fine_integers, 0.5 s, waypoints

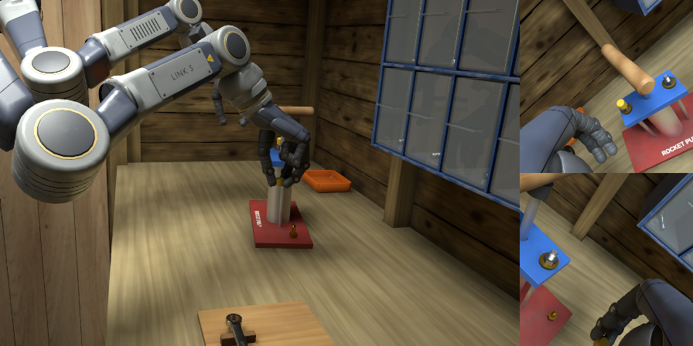R 602 -61 149, 0 0 -100, 100 8 0, 6, tips 15 32 124, 24 52 126, 6 55 125, -10 43 55, -22 42 51. L 540 168 211, -1 0 -100, -100 -2 1, 26, tips 15 -26 124, 24 -67 125, 6 -67 125, -10 -40 66, -21 -39 60. Base. Camera 429 -817 377, 17 95 -27, 99 -16 5
60178,-6130,14866,21293,23098,-9,627,1493,3204,12429,2375,5198,12590,614,5464,12528,-1022,4295,5541,-2196,4154,5071,54021,16772,21120,22441,-21909,-82,2611,1474,-2634,12419,2389,-6748,12510,614,-6741,12514,-975,-4038,6605,-2149,-3932,5977,0,0,0

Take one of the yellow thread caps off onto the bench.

58890,-10274,4362,21277,23099,-45,0,1596,3956,12224,2200,4539,12314,601,5093,12365,-1017,4290,5686,-2149,4134,5096,62259,14685,21635,22346,-22064,-36,2671,1484,-2589,12445,2395,-6767,12515,588,-6713,12485,-990,-4035,6542,-2131,-3933,5981,-3,-8,-7
